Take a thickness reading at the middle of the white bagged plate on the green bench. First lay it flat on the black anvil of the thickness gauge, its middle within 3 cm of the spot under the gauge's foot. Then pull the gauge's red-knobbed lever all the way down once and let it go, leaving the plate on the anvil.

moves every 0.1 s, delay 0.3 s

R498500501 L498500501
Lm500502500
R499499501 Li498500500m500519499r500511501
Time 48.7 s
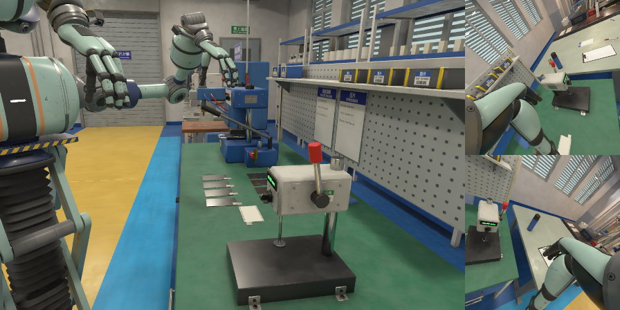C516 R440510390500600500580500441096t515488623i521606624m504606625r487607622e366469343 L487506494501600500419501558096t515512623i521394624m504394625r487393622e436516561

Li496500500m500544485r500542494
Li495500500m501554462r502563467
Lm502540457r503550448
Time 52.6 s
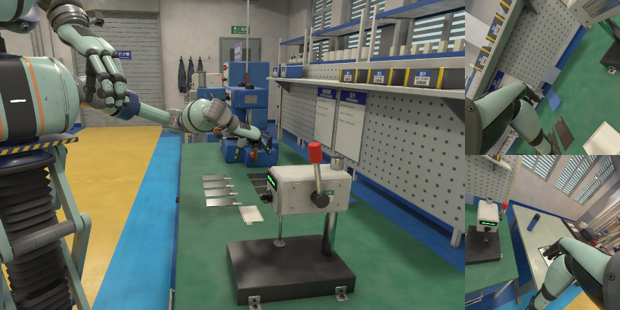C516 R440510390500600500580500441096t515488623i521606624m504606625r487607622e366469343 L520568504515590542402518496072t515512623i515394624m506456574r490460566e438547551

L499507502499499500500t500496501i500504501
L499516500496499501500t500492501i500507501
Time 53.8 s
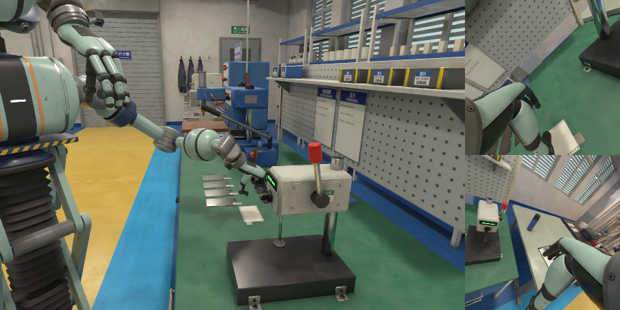C516 R440510390500600500580500441096t515488623i521606624m504606625r487607622e366469343 L523610497503599510401504486029t516484608i516424608m506456574r490460566e430567542

L499511500i501504499
L498503500499500500500t500501500i500501500
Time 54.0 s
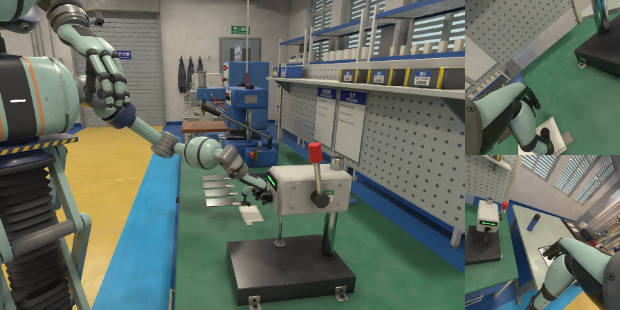C516 R440510390500600500580500441096t515488623i521606624m504606625r487607622e366469343 L524619496500600503401501484026t517482607i516425607m506456574r490460566e429570540

Lt500499500i500501500
Lt500496499i500506499m500500499r500500499
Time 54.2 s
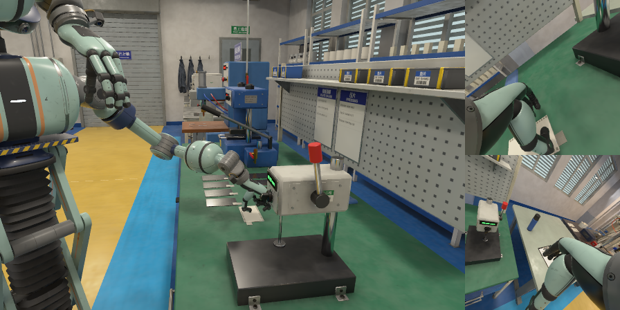C516 R440510390500600500580500441096t515488623i521606624m504606625r487607622e366469343 L525622495500600501401500484022t516479606i517428607m506456574r490460566e428571539

Lt500501500i500501501m500500501r500501500
Lt501500500i500500501m500500501r500500501
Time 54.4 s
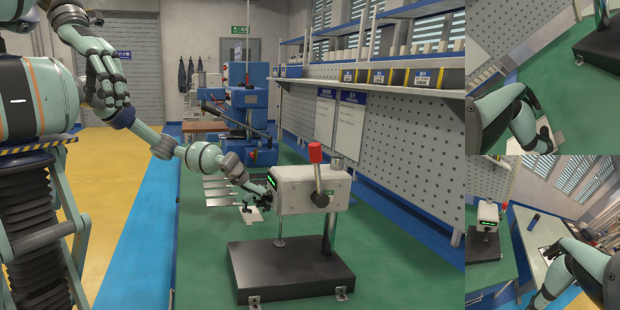C516 R440510390500600500580500441096t515488623i521606624m504606625r487607622e366469343 L524622495500600500401500484023t516480607i517428607m506456574r490460566e428571539

L498499502i499497501r500500501
L497498503t500499500i500499500
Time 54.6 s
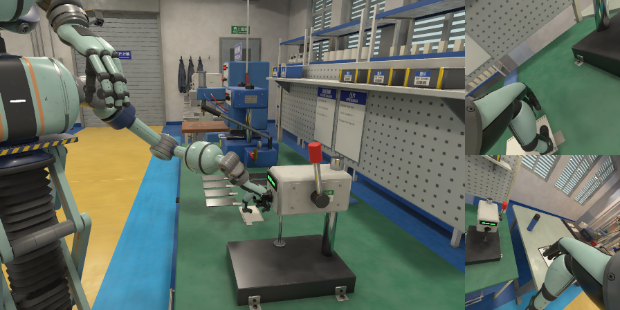C516 R440510390500600500580500441096t515488623i521606624m504606625r487607622e366469343 L524622495500600500401500484020t516478606i517431607m506457574r490460566e428571539

hold
L498499502
hold
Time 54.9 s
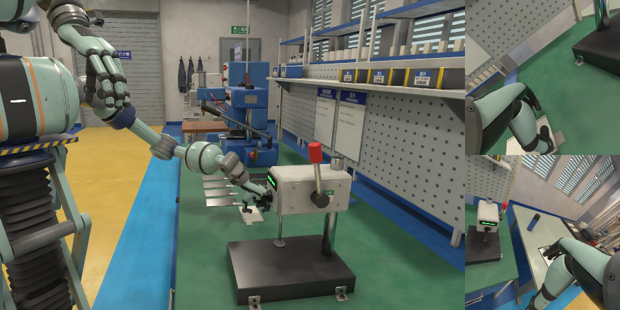C516 R440510390500600500580500441096t515488623i521606624m504606625r487607622e366469343 L524622495500600500401500484020t517478606i517429608m506456575r490460566e428571540

hold
L496501500
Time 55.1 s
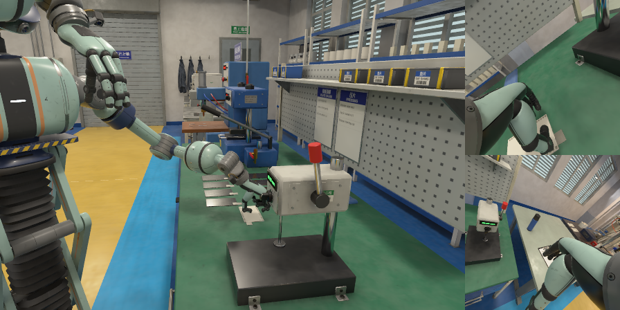C516 R440510390500600500580500441096t515488623i521606624m504606625r487607622e366469343 L524622495500600500401500484020t517478606i517429608m506456575r490460566e428571540

L492504498
L487508495
L484512493
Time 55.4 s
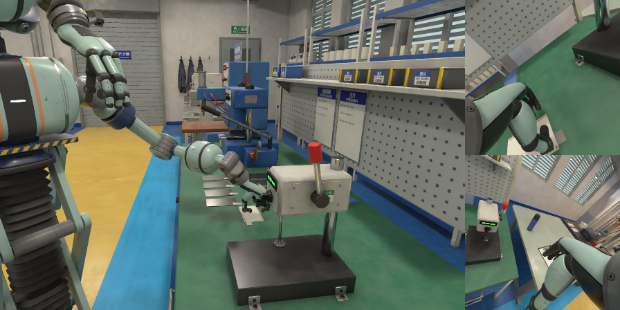C516 R440510390500600500580500441096t515488623i521606624m504606625r487607622e366469343 L523622495500600501401500484020t517478606i517429608m506456575r490460566e428571540

L485515494
L487517495
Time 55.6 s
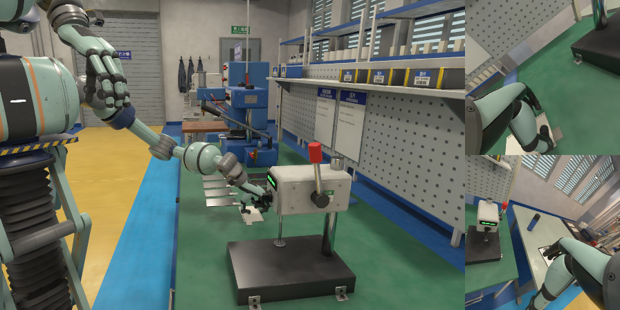C516 R440510390500600500580500441096t515488623i521606624m504606625r487607622e366469343 L521624494500600500401500484020t517478606i517429608m506456575r490460566e426572540

L492513497
L496509499
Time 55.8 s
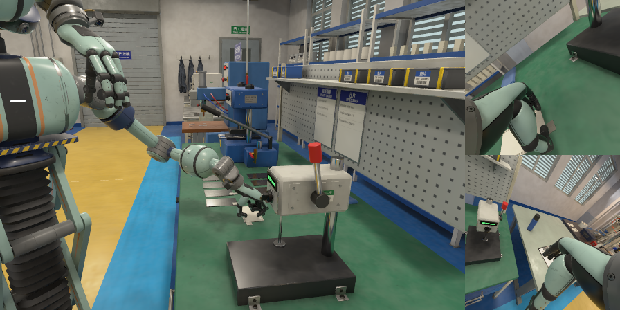C516 R440510390500600500580500441096t515488623i521606624m504606625r487607622e366469343 L518628492500600501401500484020t517478606i517429608m506456575r490460566e424574539

L499504501
hold
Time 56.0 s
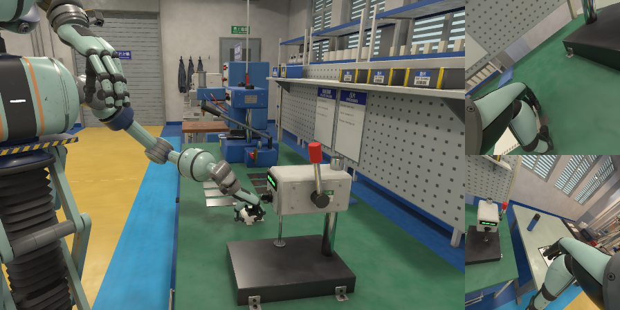C516 R440510390500600500580500441096t515488623i521606624m504606625r487607622e366469343 L517631491500600501401500484020t517478606i517429608m506456575r490460566e423576538

hold
hold
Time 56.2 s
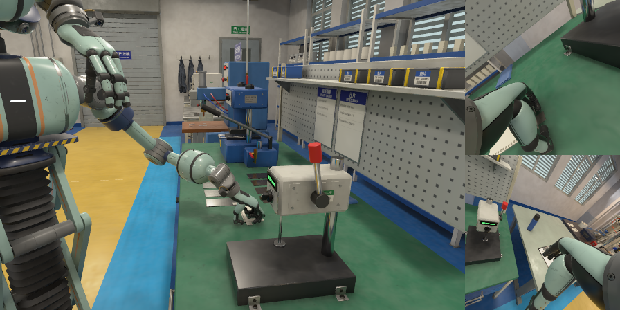C516 R440510390500600500580500441096t515488623i521606624m504606625r487607622e366469343 L517632491500600501401500484020t517478606i517429608m506456575r490460566e422576538

L498501501
L498502501
hold
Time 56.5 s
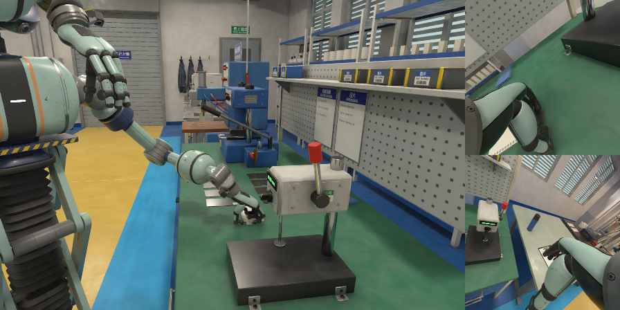C516 R440510390500600500580500441096t515488623i521606624m504606625r487607622e366469343 L517632491500600501401500484020t517478606i517429608m506456575r490460566e423576538

hold
Lt500497500i500503500
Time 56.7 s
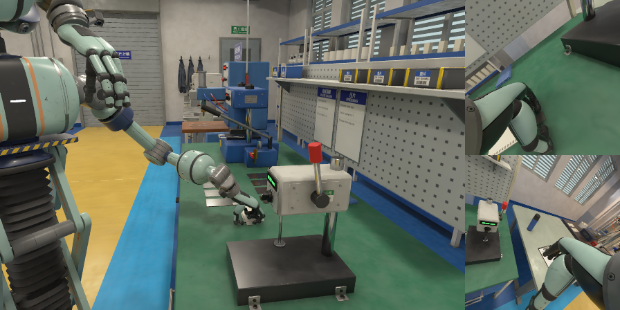C516 R440510390500600500580500441096t515488623i521606624m504606625r487607622e366469343 L517632491500600501401500484020t517478606i517429607m506456575r490460566e422576538

Lt500495500i500505500
hold
Lt501497500i501504500
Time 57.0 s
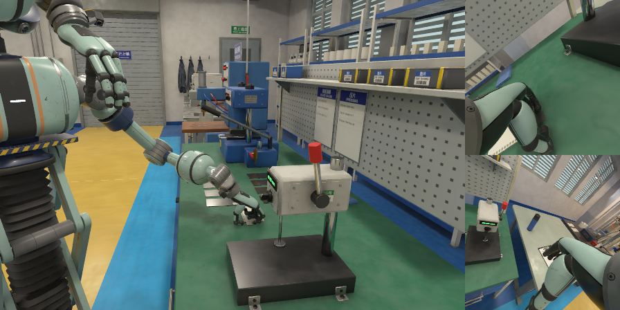C516 R440510390500600500580500441096t515488623i521606624m504606625r487607622e366469343 L517632491500600501401500484019t517477606i517429607m506456575r490460566e422576538

Li501504501
Lt500498500i500504501
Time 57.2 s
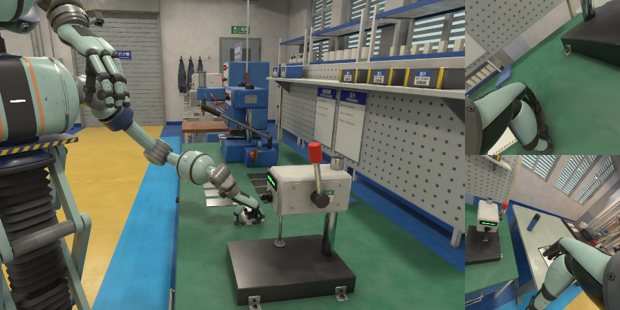C516 R440510390500600500580500441096t515488623i521606624m504606625r487607622e366469343 L517633491500600501401500484014t517474606i517433607m506456575r490460566e422576538

Lt500497500i500504501
Lt500497500i500505500
